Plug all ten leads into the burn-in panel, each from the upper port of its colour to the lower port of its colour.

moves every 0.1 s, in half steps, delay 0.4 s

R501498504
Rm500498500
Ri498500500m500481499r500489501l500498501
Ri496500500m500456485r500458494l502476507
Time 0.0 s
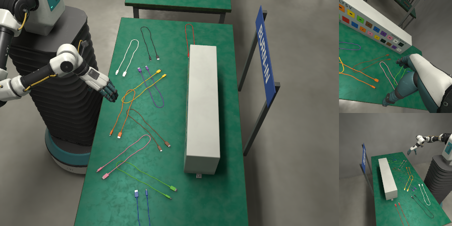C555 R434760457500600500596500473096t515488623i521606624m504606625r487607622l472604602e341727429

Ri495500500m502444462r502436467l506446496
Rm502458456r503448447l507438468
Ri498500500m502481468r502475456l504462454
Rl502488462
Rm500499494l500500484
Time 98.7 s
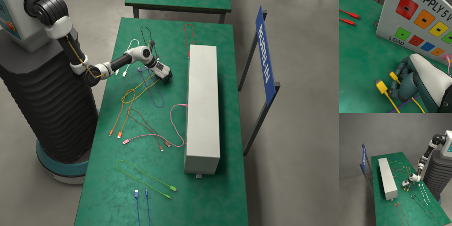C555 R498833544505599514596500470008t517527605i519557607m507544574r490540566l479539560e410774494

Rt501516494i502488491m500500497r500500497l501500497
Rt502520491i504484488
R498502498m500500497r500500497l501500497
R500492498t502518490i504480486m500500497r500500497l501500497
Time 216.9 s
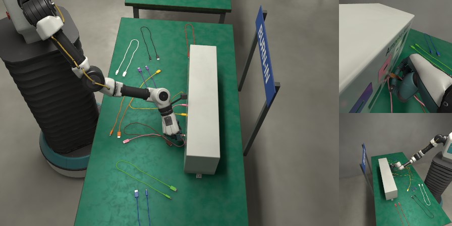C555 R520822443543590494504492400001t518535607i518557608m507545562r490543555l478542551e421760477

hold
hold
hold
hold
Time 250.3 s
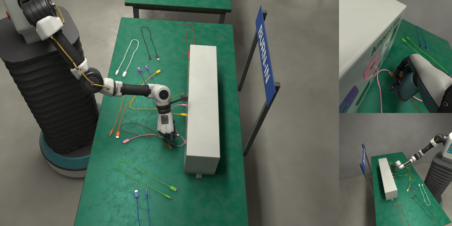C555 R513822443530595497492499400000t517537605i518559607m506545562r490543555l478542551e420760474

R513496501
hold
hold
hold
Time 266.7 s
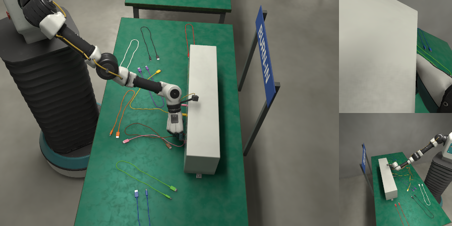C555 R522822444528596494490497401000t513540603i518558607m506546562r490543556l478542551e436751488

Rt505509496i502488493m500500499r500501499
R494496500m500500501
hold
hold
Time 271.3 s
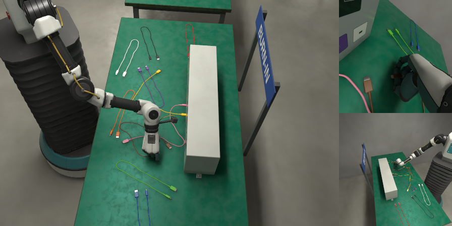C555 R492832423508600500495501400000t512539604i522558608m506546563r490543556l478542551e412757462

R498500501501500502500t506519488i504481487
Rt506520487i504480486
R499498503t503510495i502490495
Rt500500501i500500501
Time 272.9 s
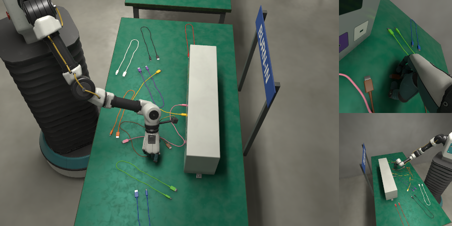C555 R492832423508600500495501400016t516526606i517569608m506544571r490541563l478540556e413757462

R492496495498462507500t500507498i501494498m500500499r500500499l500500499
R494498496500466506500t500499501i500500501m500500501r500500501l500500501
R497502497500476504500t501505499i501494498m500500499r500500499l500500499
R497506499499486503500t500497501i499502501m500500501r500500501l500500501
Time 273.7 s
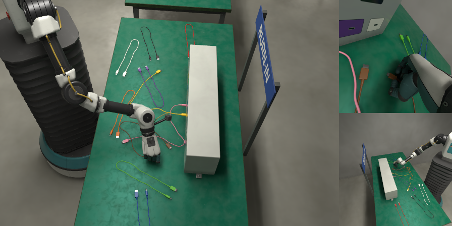C555 R490833421501600500529500404009t517530605i518564607m506543573r490540565l479539559e406756454

Rt500498501i499502502
Rt500503501i500497502
hold
Rt500504500i500496501
Rt500504500i500495500
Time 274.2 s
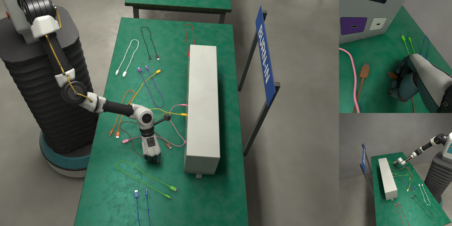C555 R490833421500600500533500406010t517528606i518564606m506543574r490540566l479539560e405756454

hold
Ri500496501
Rt500502500i500496501
Rt500498500i500499500
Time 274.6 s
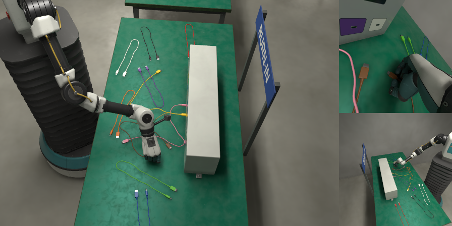C555 R490833421500600500533500405006t517532606i518562607m506543574r490540566l479539560e406756454

Rt500501498i500498498m500500498r500500498l500500498
Ri501498498m500500497r500500497l501500497
Rt501503498i501497499m500500497
Rt500502499i500497500m500500497r500500497l501501497
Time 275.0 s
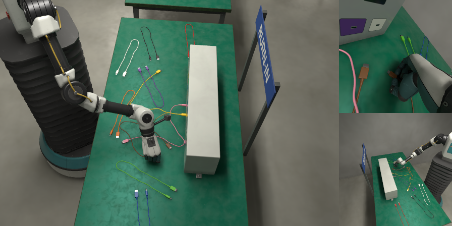C555 R490833421500600500533499405002t517534607i518559608m506543574r490540566l479539560e406756454

Rt500502500m500500497r500500497
Rm500500497l500500498
Rm500500497r500500497l500500498
Rm500500497l500500498
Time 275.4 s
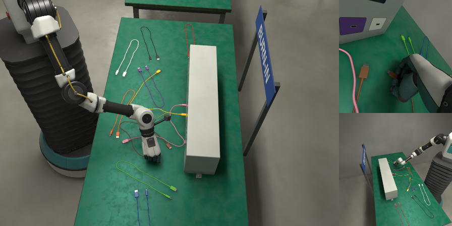C555 R490833421500600500533500405002t518534605i519558606m506543571r490540564l479539557e405756454

hold
Rt501505498i501494498m500501498r499501499l500501499
Rt501511495i502489495m500501500
Rt502518490i503483490m500501499
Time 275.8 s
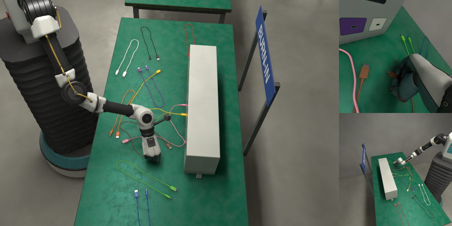C555 R490833421500600500533500405002t518534606i518558607m506543567r491540560l479540554e405756454

Rt502519489i504482489r500501499l500501499
Rm500500498r500501498
Ri503481489m500500498l500501499
Rt502519488r500501498l500500499
hold
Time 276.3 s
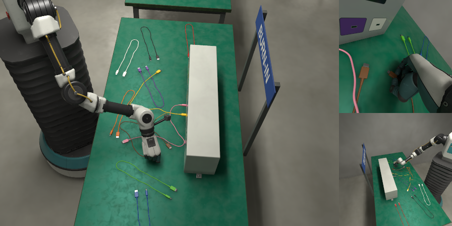C555 R490833421500600500533500405002t518535606i519558607m506544565r490541559l478541553e405756454

hold
R498504505506500487500t502518489i503483489
R500504504510500475500t501513493i502487493
R500504504513500467500t501510494i502489494
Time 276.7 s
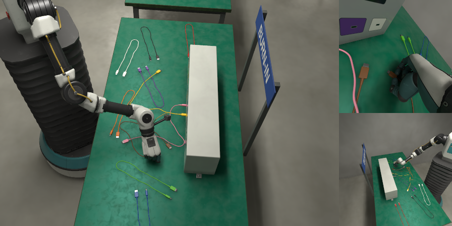C555 R490833421500600500533499405002t518535606i519558607m506545563r490542557l478542552e405756454

R500504504512500468500t501508496i501491496r500501500
R499502503509502479500t501506497i500492496
R500502504505502492500t501505498i500494497
Rt501505498i501494497
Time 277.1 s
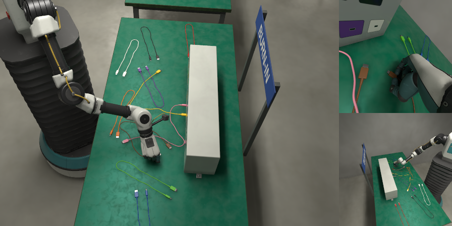C555 R490833421508600502533499406002t518535606i519558607m506545563r490542556l478542551e402754451

Rt501504499i501495498
R500502504500500500500
Rt500503499i500496498
hold
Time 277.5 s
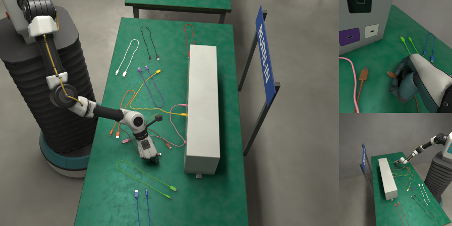C555 R491833421523597508533500405002t518534606i519558607m506545563r490543556l478542551e397753447

Rt501508497i501491496m500500501r500499501l501500501
Rt502515492i503485491m500500502
Rt503519489i504482488m500500501
hold
R499498503t503520489i504481488m500500499r500501499l500500499
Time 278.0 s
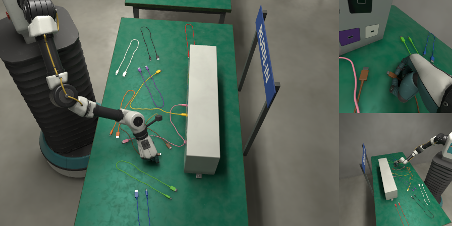C555 R491833422523597508533500406002t517534606i519558607m506545563r490543556l478542551e397753447

R499490503
R500480504500502500500
R503472507499504498500
R510466515500510496500
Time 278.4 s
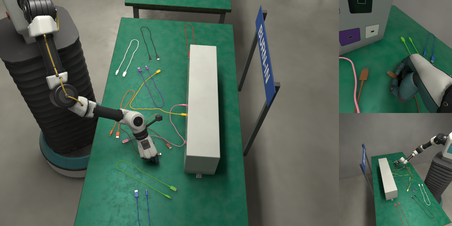C555 R491833422523597508533500406002t518535606i518558607m506545564r490542557l479542552e397753447

R518462525502518493500
R529464538504524492500
R540472545501524491500
R548484548501522491500
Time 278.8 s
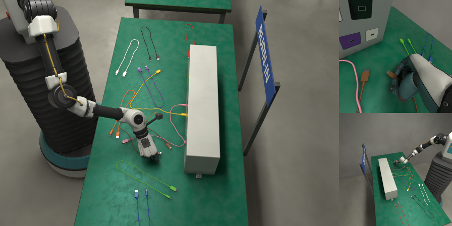C555 R491830422524597508531500405001t518535606i519558608m506545563r490543556l478542551e397751445

R550490550499522492500
R550492550500520494500
R550494550502518493500
R546494545501518491500
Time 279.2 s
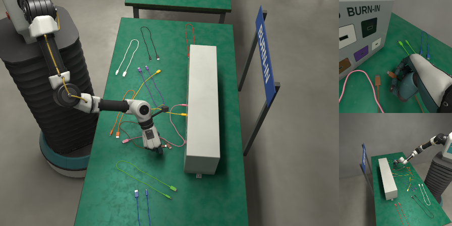C555 R498824429531595505516500401001t518535606i519558608m506545563r490543556l478542551e400753448

R541494540499516492500i504481486m500501499
R528494528499512496500
R512496515499506498500
R501496504
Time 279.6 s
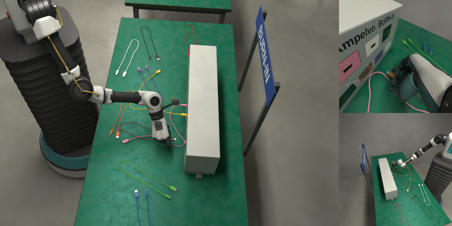C555 R507823438535594502504500400001t518535606i519558608m506545563r490543556l478542551e410760463

hold
hold
R509496501500494504500
R520496503496488508500
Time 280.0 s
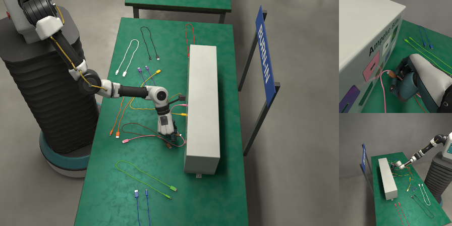C555 R514822443539592498495500400002t518535607i519558608m506545563r490543556l478542551e417761473

R523494504496488508500
R516496503498492505500
R511496500499496503500
R507496502
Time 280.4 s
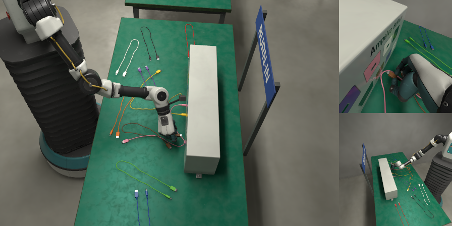C555 R514822443538593499496500400002t518535607i519558608m506546563r490543556l478542551e418761473

hold
R501494502
hold
hold
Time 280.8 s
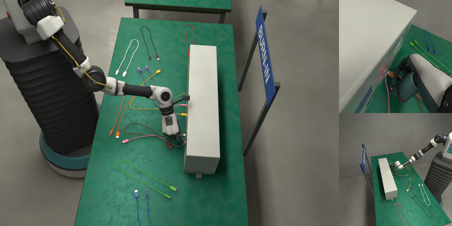C555 R519823443534594499503498400002t518535607i519558608m506546563r490543556l478542551e422759476

R498494501504502499500
R494496502508502499500
R494498502508502499500
R496500501506502500500
R500500500
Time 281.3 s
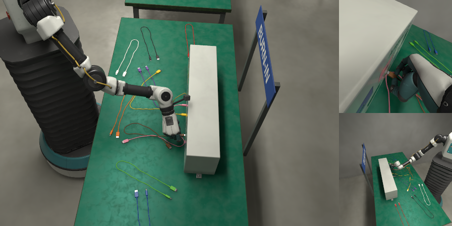C555 R519823443534594499503498400002t518535607i519558608m506546563r490543556l478542551e423759477

R502498499
hold
R501496502
hold
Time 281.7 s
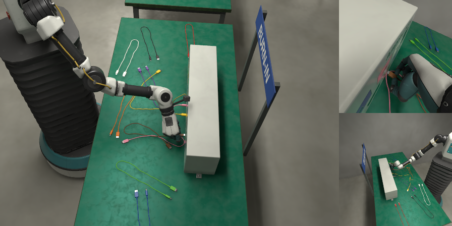C555 R519823444535594503501503400002t518535607i519557608m506546563r490543556l478542551e422759476

hold
hold
hold
hold
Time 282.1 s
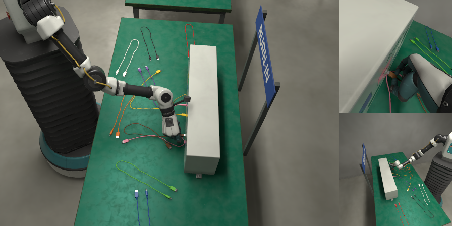C555 R519823443535594504501504400002t518535607i519557608m506546563r490543556l478542551e423758476

R501494504
hold
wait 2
R501494502500498506500
R501492502501498515500
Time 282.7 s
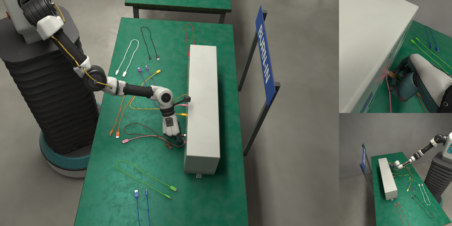C555 R519823444535594504501504400002t518535607i519558608m506546563r490543556l478542551e423758476

R501490502501498519500
R503488501501496519500
R503488501501498519500
R503488501500498517500
R503490503500500511500
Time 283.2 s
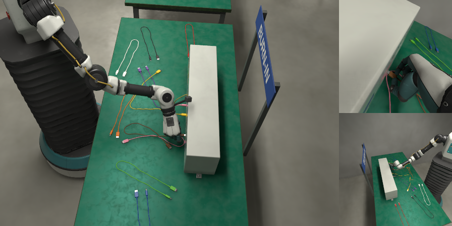C555 R519823444532595504501504400002t518535607i519558608m506546563r490543556l478542551e425757477

hold
hold
hold
R503492503495500504500
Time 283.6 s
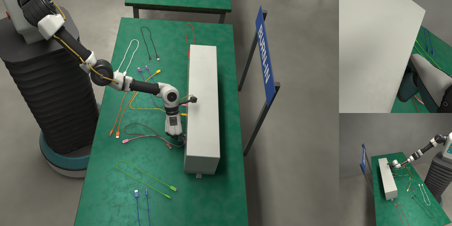C555 R519822443517598505502505400002t518535607i519558608m506546563r490543556l478542551e432753481

R503492503488500509500
R502492506485502506500t503519489i505480485
R503492507485502501500
R501494504499498496500
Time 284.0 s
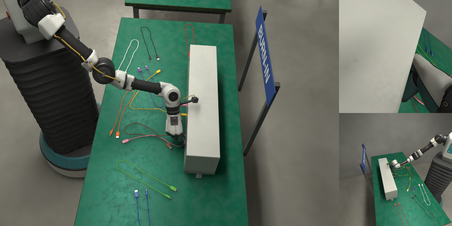C555 R519822443516599505502505400002t518535607i519558608m506546563r490543556l478542551e433752482

R501496502514492493500
R500494500522494496500
R501492502520500503500
R501492504505502502500
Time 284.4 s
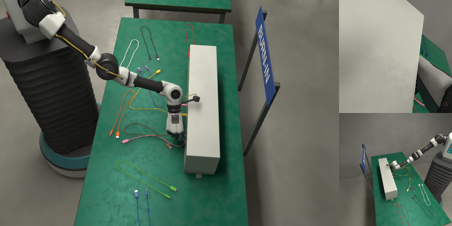C555 R519821443512599496500496400002t517535607i518557608m506546563r490543556l478542551e437750487

R501494504489502498500
R500496506488500496500
hold
hold
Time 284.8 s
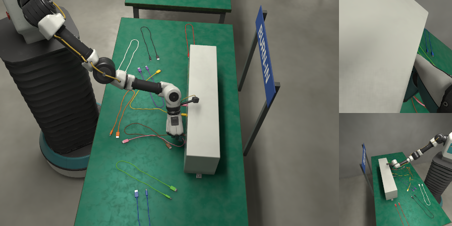C555 R519822443513599508503507400002t518534607i518557608m506545563r490543556l478542551e434751482

hold
hold
hold
hold
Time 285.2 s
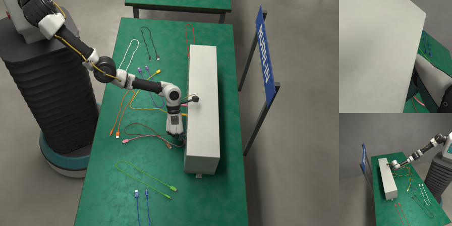C555 R519821443514599502502502400002t518534607i518557608m506545563r490543556l478542551e434752483

R501494502494500502500
R503494501493500505500
R503494501502498499500
R503494501509496495500
R503494501503500497500
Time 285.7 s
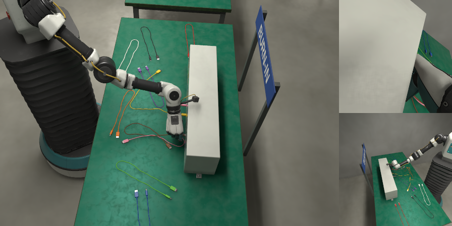C555 R519822443514599503502502400002t518534607i518557608m506545563r490543556l478542551e434752483

R503492503496504500500
Rt504521487
R502494506500500500500
R503494503502498499500
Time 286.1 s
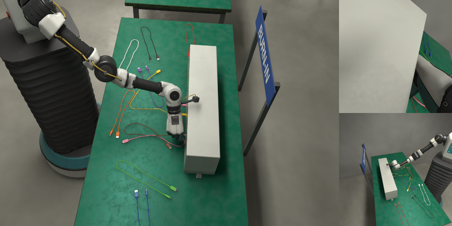C555 R519822443514599503503503400002t517534607i518557608m506545563r490543556l478542551e434752483

hold
R503492503
hold
hold
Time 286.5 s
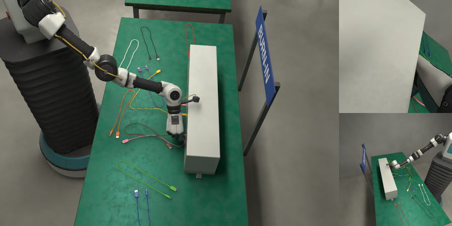C555 R519822443514599501501501400002t517534607i518557608m506545563r490543556l478542551e435751485

R501494502
R498496501t502516491i503485490
Rt501506497i501495497
Rt500499500i500501500
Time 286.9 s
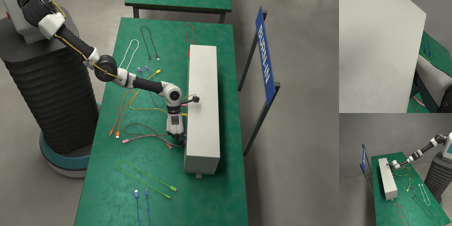C555 R519822443514599502502502400002t517534607i518557608m506545563r490543556l478542551e435751484

Rt500496501i499503500
Rt500494500i499505500
Rt500494501i499507500m500499505r500498503l500500503
R496496501t500499499i499505500m500498507r500499503l500499503
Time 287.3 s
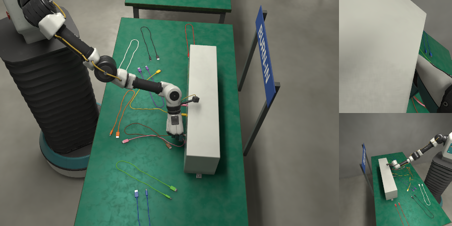C555 R519822443514599502502502400002t517534607i519557608m506545563r490543556l478542551e435751484

Ri500502500m500498507r500498507l501498506
R494496502499500498500m500499507r500500504
R490498502498504490500r500500504l500500503
R485500501499508481500r500500502l500500502
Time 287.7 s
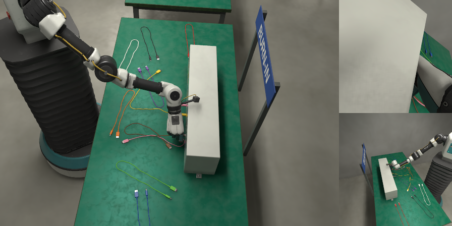C555 R520822443514599502502502400011t517528608i518563608m506545565r490542558l478541552e435751484

R481500501497510475500l500500502
R481498501497510475500r500500502
R486498503498506484500m500500501r500499502
hold
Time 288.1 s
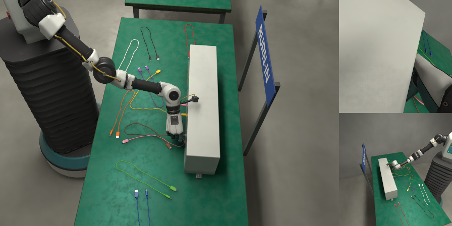C555 R519822443518598501501501400009t517529607i518564608m506543573r490541563l478540557e433753483

hold
hold
hold
R498496501501500504500
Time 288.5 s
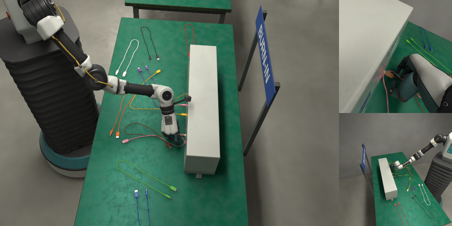C555 R517822443532595499495500400009t517530607i518564608m506543574r490541566l479540559e424758478

R497498499500500506500t500505500i500495500
hold
Ri500495500
Ri501495500
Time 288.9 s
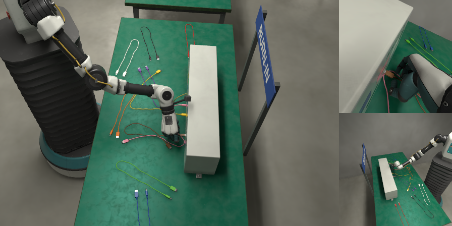C555 R517823443531595499495500400009t517530607i518564608m506543574r490540566l479540559e424758478

Ri501495500
Rt501502500i501495500
Rt500503500i500495500
Rt500503500i500496500
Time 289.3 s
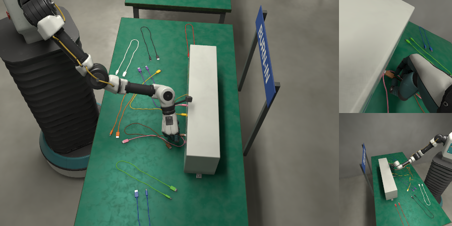C555 R517823443529596499495500400002t517534607i518559608m507543574r490540566l479540559e425758478

Rt500503497i500496497
Rt502510493i503489492m500500497r500500497l500500498
Rt503519487i505482486
Rt503521487i505481486m500500497l501500497
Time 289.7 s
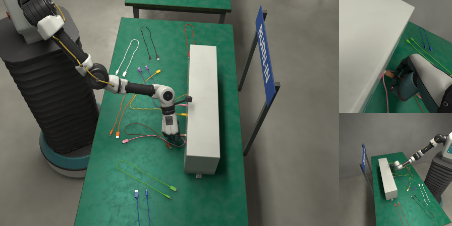C555 R517823443529596499495500400000t517536607i519554609m507543574r490540566l479540559e425758479

Ri504482487m500500497r500500497
R499494503m500500497l501501498
R499492503501502502500i504481486m500500497r500500497l500500498
R503490503500504506500t503520486m500500497r500500497l500500498
